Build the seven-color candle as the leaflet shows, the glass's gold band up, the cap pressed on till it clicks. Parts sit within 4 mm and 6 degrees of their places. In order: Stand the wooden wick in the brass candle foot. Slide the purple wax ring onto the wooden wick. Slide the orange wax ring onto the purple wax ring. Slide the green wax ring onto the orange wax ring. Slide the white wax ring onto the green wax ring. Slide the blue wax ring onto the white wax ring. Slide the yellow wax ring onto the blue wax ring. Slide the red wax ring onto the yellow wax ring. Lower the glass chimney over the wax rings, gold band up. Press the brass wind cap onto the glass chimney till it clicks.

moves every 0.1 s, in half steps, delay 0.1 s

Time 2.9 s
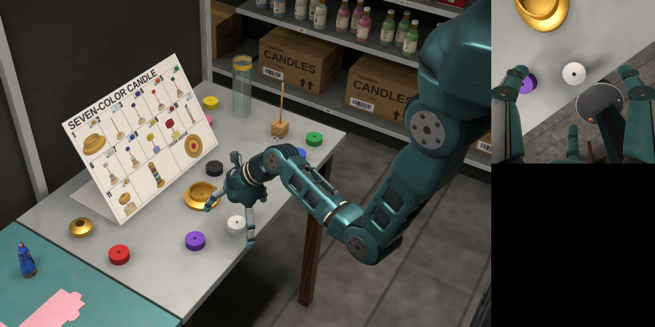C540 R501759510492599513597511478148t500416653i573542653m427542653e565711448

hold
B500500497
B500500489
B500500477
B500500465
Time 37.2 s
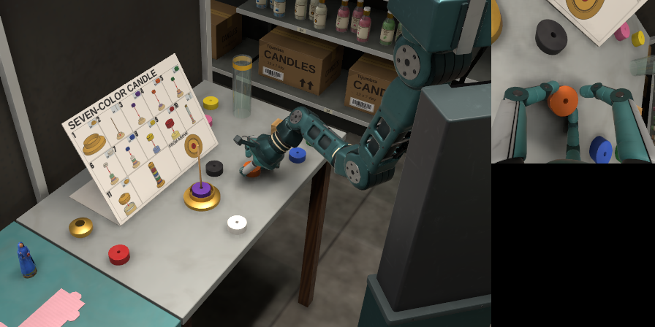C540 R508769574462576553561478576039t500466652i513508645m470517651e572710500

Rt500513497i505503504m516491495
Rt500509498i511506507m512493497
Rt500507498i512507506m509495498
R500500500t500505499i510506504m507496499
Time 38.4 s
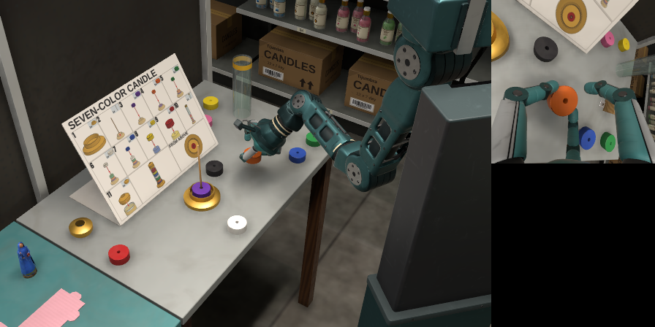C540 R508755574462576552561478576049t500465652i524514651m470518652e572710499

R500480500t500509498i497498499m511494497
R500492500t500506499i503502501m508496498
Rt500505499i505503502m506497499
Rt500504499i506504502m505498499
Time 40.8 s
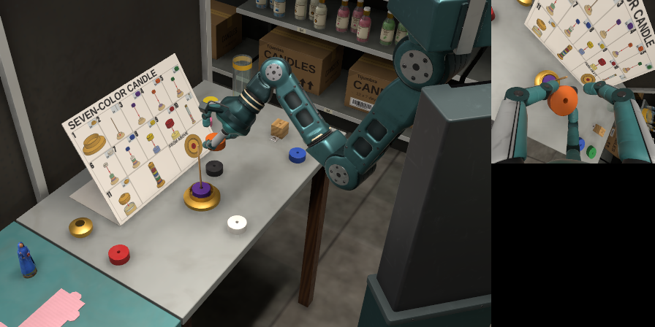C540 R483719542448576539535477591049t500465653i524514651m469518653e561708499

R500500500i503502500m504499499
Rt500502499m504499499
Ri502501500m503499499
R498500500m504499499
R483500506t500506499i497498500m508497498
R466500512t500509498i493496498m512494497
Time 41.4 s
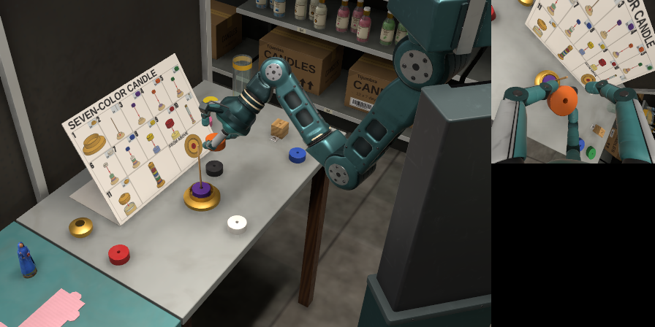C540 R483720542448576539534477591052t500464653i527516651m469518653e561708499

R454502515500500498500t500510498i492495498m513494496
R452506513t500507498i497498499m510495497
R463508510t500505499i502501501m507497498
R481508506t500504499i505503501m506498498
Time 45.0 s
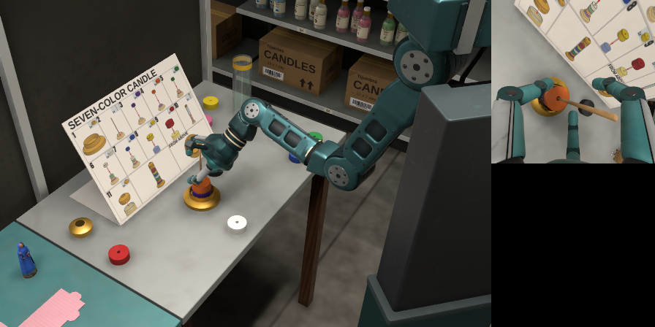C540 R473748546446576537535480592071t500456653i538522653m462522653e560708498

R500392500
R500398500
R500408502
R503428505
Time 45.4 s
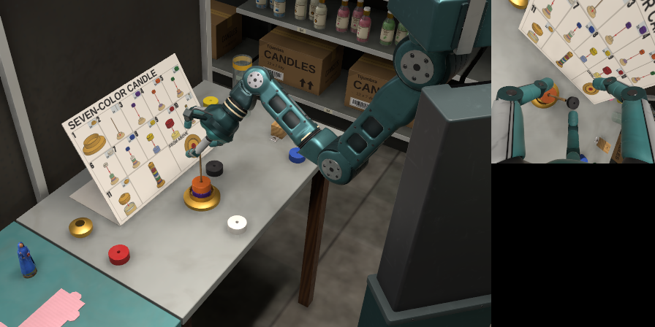C540 R473725546446576537535480592072t500456653i538522652m462522653e557706501

R509448512498502498500
R529474530498506498500
R548494549500510500500
R566514563500512500500
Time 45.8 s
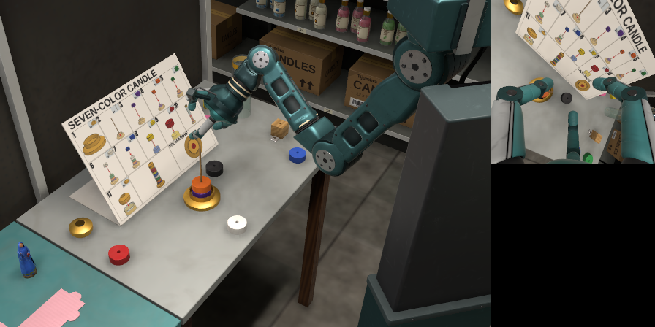C540 R477716550448577538537480591072t500456653i538522652m462522653e554703506

R575526569500512500500
R578536571500514498500
R578542571500516498500
R577544567500516498500
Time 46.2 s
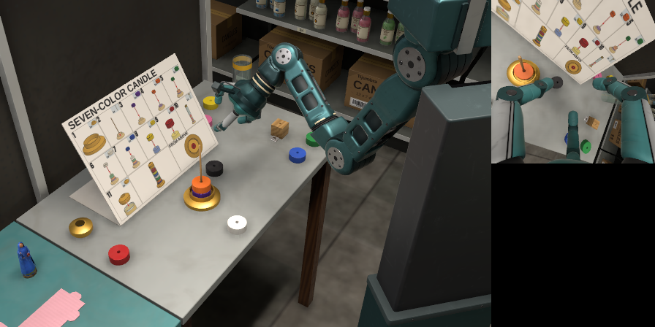C540 R493722565452577542546481587072t500456653i538522652m462522653e562705508

R579544566500514498500
R580546564500514498500
R580546562500516498500
R580546562502516498500
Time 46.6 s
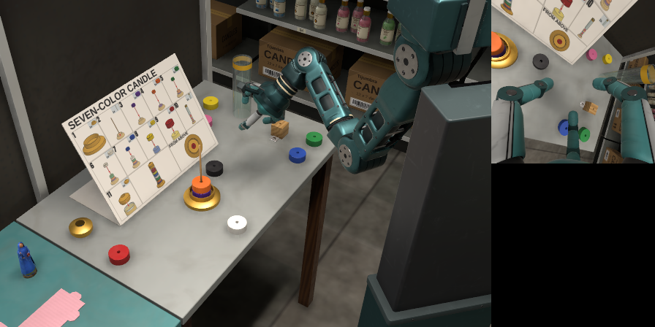C540 R510732579457578546554481582072t500456653i538522652m462522653e569706510

R580546562502516500500
R581546559502516500500
R583546559502516500500
R583546557502516498500
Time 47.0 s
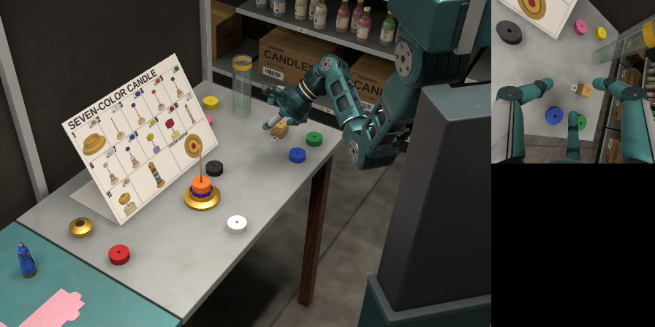C540 R525740590462577551562480576072t500456653i538522652m462522653e575706512

R582548555502518498500
R582548555502516500500
R579546552502516500500
R569542542502514500500
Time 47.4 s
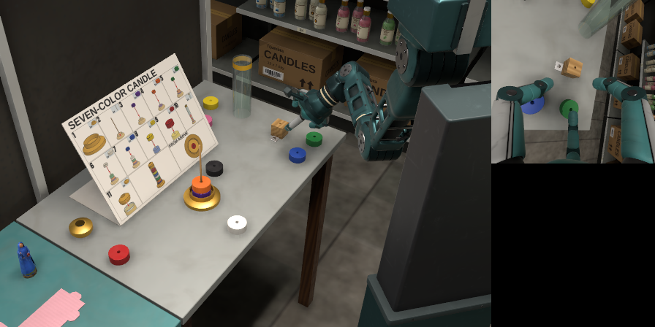C540 R543751602469577556570480568072t500456653i538522652m462522653e580704517

R555540533502510498500
R536536523502506498500
R519528512502504500500
R507516503
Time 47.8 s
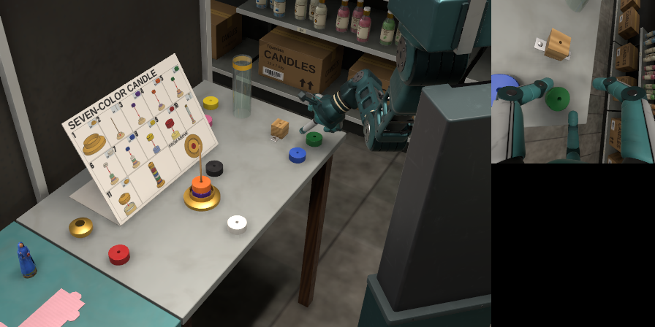C540 R556760610473576559575478562072t500456653i538522652m462522653e584702522

hold
R500500500
hold
hold
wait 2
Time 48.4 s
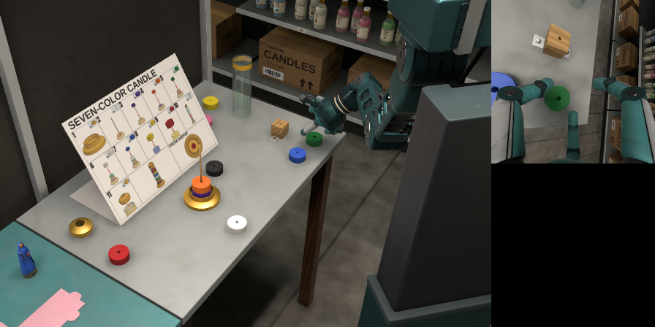C540 R556761610474576559576478562072t500456653i538522652m462522653e584701522

R498516500t500501500i499500500m501500500
R498532500500500498500
R500534500
R500528500t500503500i498499500m502499500
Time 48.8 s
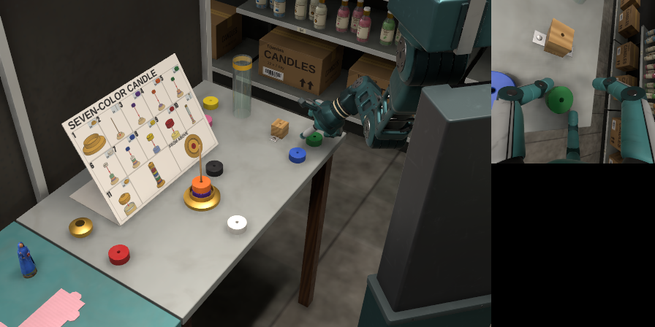C540 R556766610474576559575478562071t500456653i538522652m462522653e584701523

R500516500t500505500i496498500m504497500
R500506500t500505500
R500502500t500505500i496498500m505497500
R500502500t500505500i496498500m505497500
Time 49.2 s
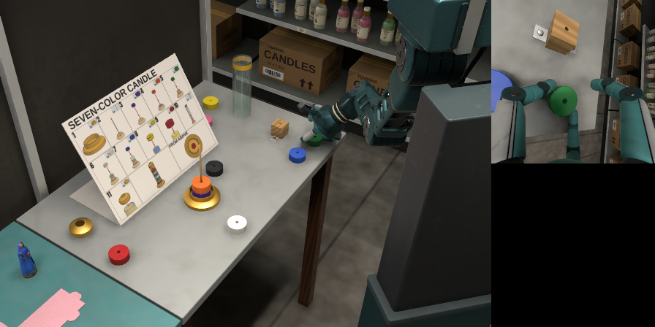C540 R556769611474576559575478562063t500461653i535520652m466520653e584700524

R500502500t500504500i496498500
R500502500t500505499i495497499m506496499
Rt500516494i482490493m520489492
Rt500525490i472484486m531482485
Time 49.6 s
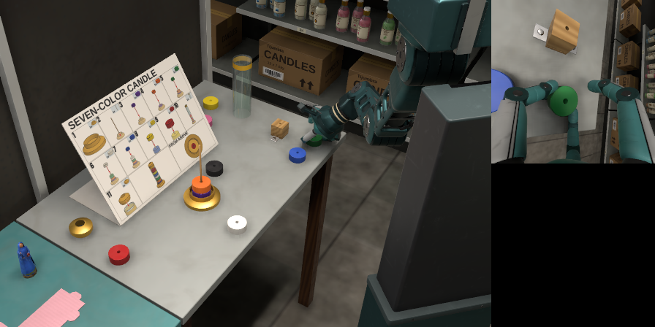C540 R556769610474576559575478562055t500464653i530517652m468518653e584700525

Rt500522492i479488490m527484487
Rt500517494i494497498m523487490
Rt500512496i509505506m517490494
R500498500t500508498i515508508m512493496
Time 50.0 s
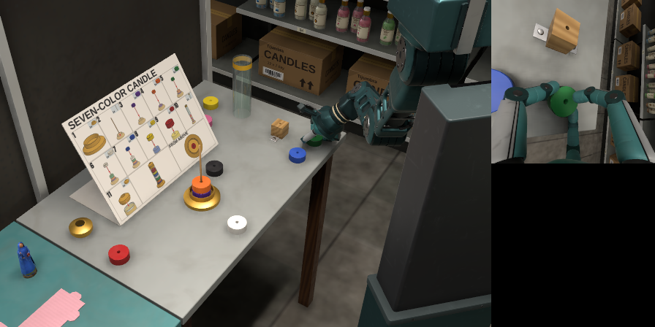C540 R556769610474577559575478562036t500466652i508505643m469518652e584700525

R500492500t500505499i514508507m509495498
R500482500t500504499i511507504m506497498
R500466500t500504499i508504502m505497499
R500450500i504502500
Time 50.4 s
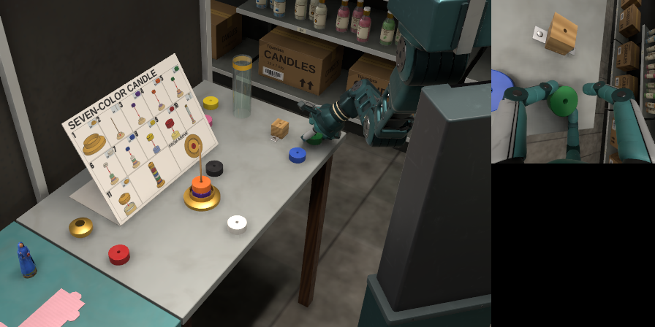C540 R556767610474577559575478562050t500464652i524514651m469518652e584700524

R500442500t500508498i498499499m510494497
R500442500t500512496i491495496m516491494
R500450500t500515495i488493495m520489492
R498464500m519489493
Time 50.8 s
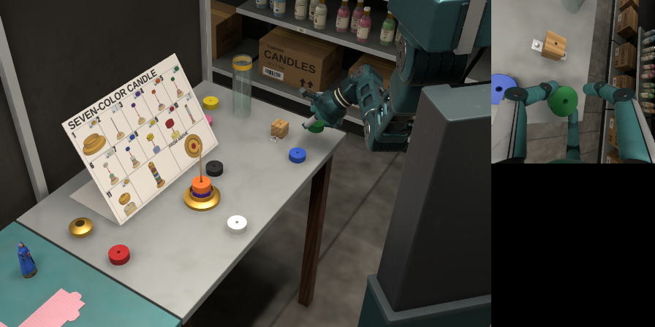C540 R556755610474576559575478562047t500465652i521512649m469518652e584702522

R498480500t500513496i497498499m517490494
Rt500511497i502501502m515492495
Rt500509498i506503503m512493496
Rt500507498i507504503m510494497
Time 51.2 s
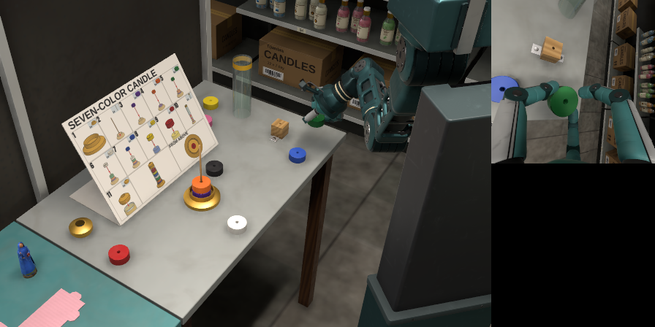C540 R556751610474577559575478562043t500465652i517510647m469518652e584702521

R500500498t500506499i507504503m508495498
R487496489500498500500t500506499
R472490476500494500500t500507498i501501500m509495497
R452482460498490500500t500508498i499499499m510494497
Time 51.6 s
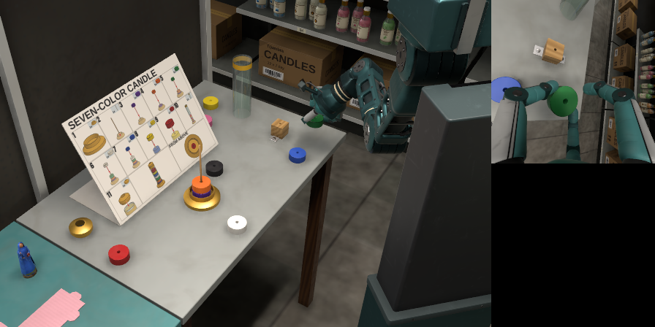C540 R554750609474577559575478563050t500464652i524514651m469518652e583702521

R437474449498486500500
R427470439500484500500t500509497i498499499m511493496
R424470435500484500500i498499499m512493496
R423470431498484500500i498499499
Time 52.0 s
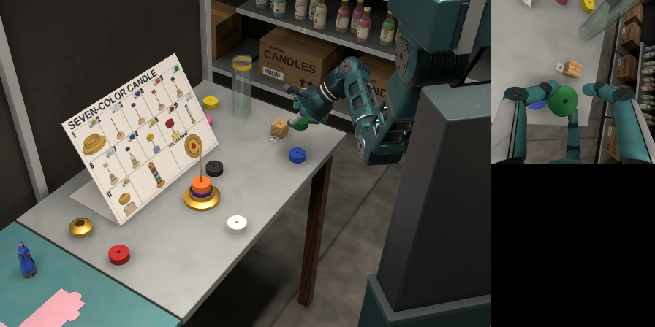C540 R540745598468577555568478570048t500465652i522513649m469518652e580706514

R425468431498484500500t500510497i498499499m513492495
R427466432498484500500i498499499m514492495
R427466431500484500500t500511497i498499499
R426466429500484500500
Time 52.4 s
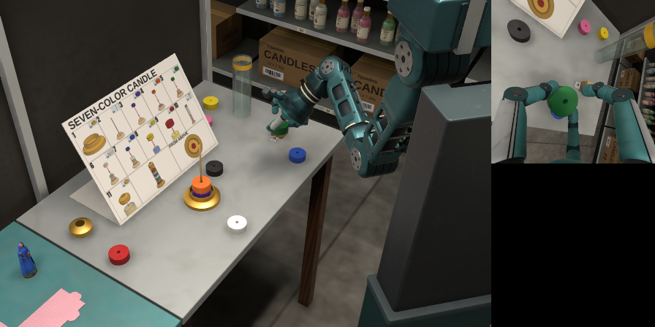C540 R524738583462578551560479577046t500465652i520512648m469518652e575708507

R428466428500484500500
R431464430500484502500
R430466428500484502500t500510498i500500501m513493496
R430466428500484502500
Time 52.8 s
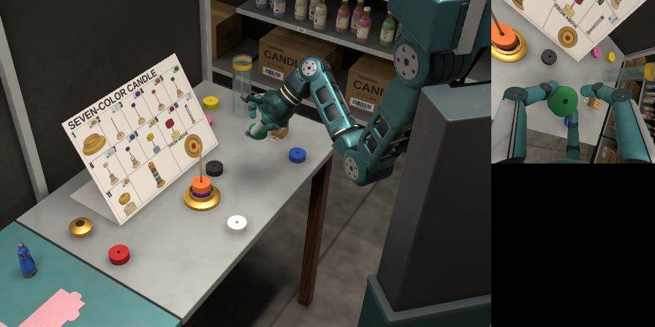C540 R509731568457577547551478583045t500465652i519511648m469518652e572709503

R430466428500484502500
R433466429500484502500t500508498i502501501m511494497
R435468431500484502500t500507498i504502501m509495497
R444474441500486502500t500505498i506503501m507496498
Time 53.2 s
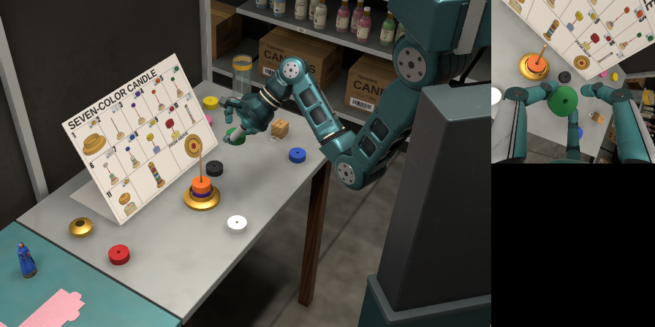C540 R494724552451577542541478588046t500465652i520512649m469518652e567709500

R452478451498490502500t500504499i506503502m506497499
R463484465498492502500t500506498i502501501m507496498
R474490477500494502500t500510497i496498499m512493496
R487496489t500514496i490494496m517490494
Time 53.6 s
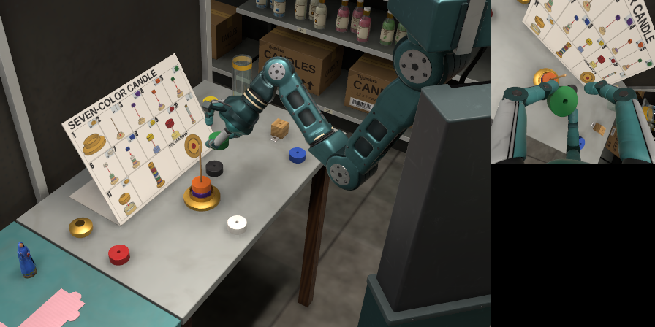C540 R485720543448576539536478591051t500464652i525515651m469518652e562708499

hold
Rt500515496i493496497m518489493
Rt500512497i499500500m516490495
Rt500510498i504502502m513492496
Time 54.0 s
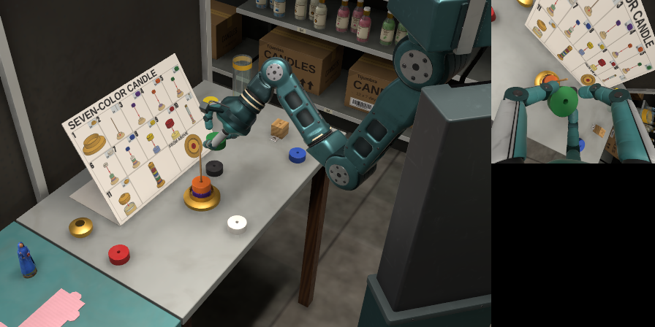C540 R483719542447576539535478591042t500466652i516509647m469518652e561708499

Rt500507498i507504503m510494497
Rt500506499i508505503m508495498
Rt500504499i508504503m506496499
R498500500i506504502m505497499
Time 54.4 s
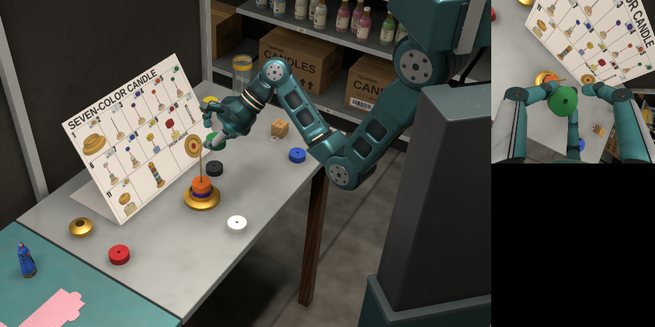C540 R483719542447576539535478591048t500465653i523513650m469518652e561708499

R485500505500500498500i503502501m506496499
R468500511t500506499i499500500m508495498
R456502516499500496500t500508498i496498499m510494497
R455506516m511494497
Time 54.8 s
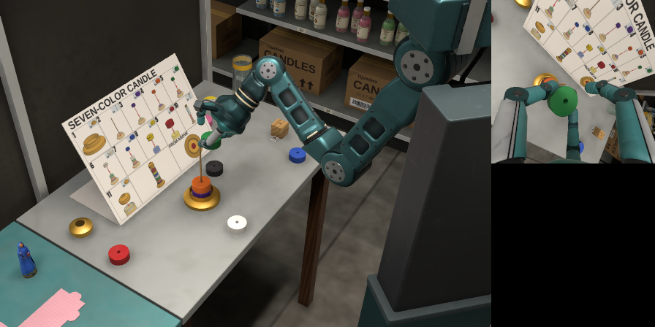C540 R479720543448576538534478591051t500465653i526515651m468518653e559707500

R466510512500500498500t500507498i498499499m510494497
R481510506t500506499i501501500m508495498
R493508504t500504499i503502501m506496498
R498506500i504502501m505497498
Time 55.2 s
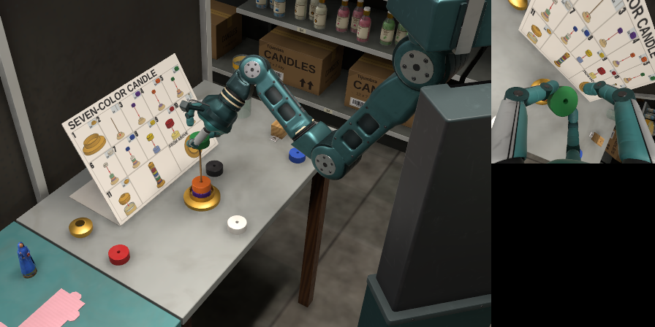C540 R473722546449577538534478591050t500465653i524514650m469518653e553704503

R500510500t500503499i504502501m504497499
R500516500t500504499m505497499
R500522500t500507498i498499499m509495497
R500528500498500500500t500510497i493496498m513492496
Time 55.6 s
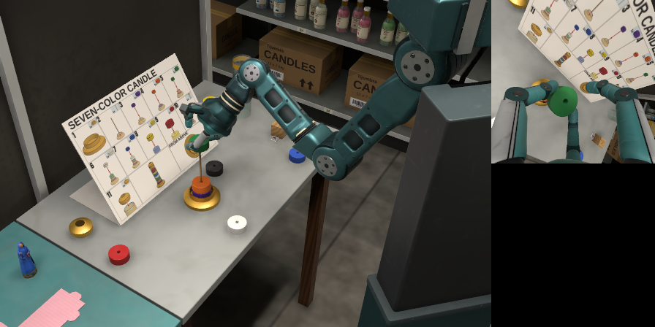C540 R473724546449577538534478591053t500464653i528516651m468518653e554704503

R502540502496500501500t500511497i491495497m515492495
R502550502495500503500
R502554502t500510497i498499499m512493496
R500554500497500503500t500507498i503502501m510495497
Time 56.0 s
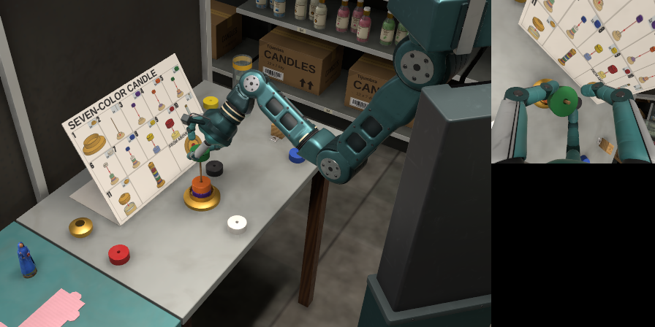C540 R473732546449578536534480592046t500465652i520512649m469518652e556706501

R500556500t500505499i506503502m507496498
R500556500t500504499i506504502m506497498
R500554500m506497499
R500550500t500506498i501500500m508496498
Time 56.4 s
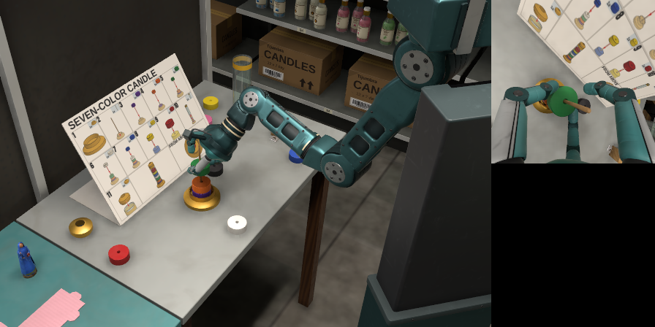C540 R473745546448578535535482592051t500465653i525514651m468518652e559707500

R500542500t500509498i496498499m511494497
R500530500t500507498m510495497
R500516500t500502500i499500500m503498499
Rt500499500i503502501m499500500
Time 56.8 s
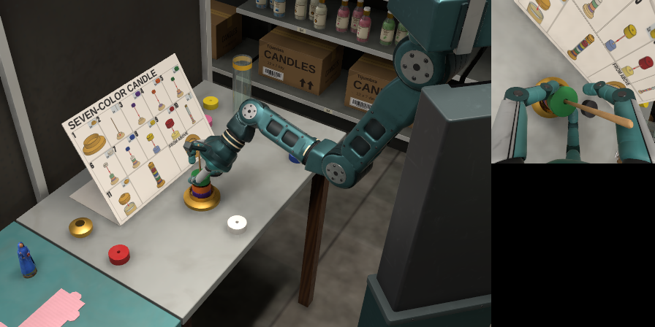C540 R473753546448578535535482592048t500465652i523513650m468518652e559707499

Rt500498500i505503501m498501500
Rt500498499m498501500
Rt500498500i504502500m498501500
Rt500497500i504502500m497502500
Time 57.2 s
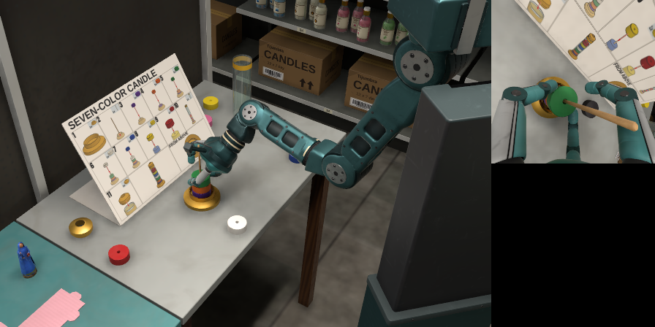C540 R473753546448578535535482592055t500462652i527516651m467519652e559707499

Rm498501500
Ri505503501m499500500
hold
Ri504502501
hold
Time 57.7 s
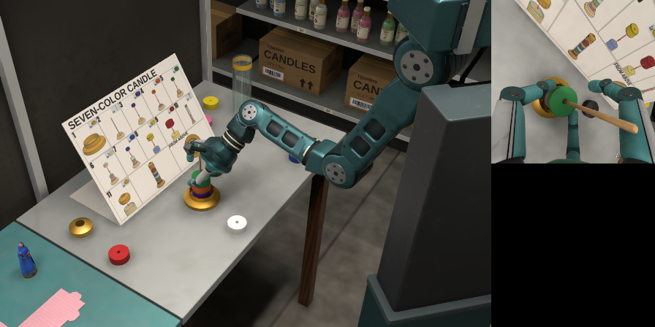C540 R473753546448578535535482592063t500460652i533519652m465520652e559707499

hold
R500480500t500496500i505503501m497502500
R500456500
R500428500
R500408500i501501500
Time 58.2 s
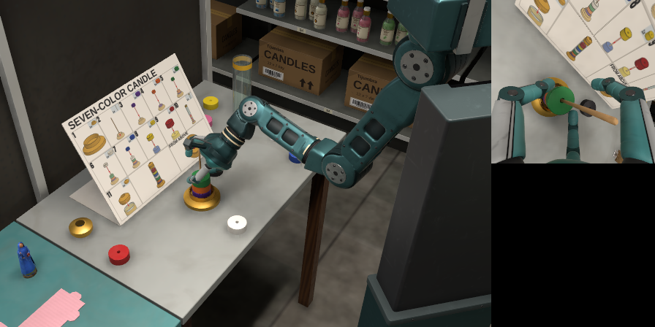C540 R473749546448578535535482592069t500457652i537521653m463521652e559707499

R500396500
R500394500
R500408500
R500428500
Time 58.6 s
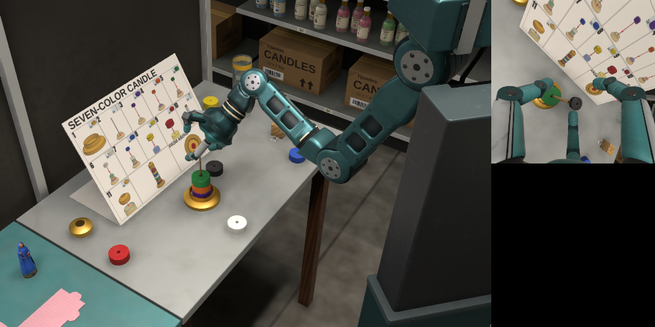C540 R473728546448578535535482592072t500456652i538522653m462522652e556705502

R506456490
R515482476500498500500
R526512453502494500500
R534538435502492500500
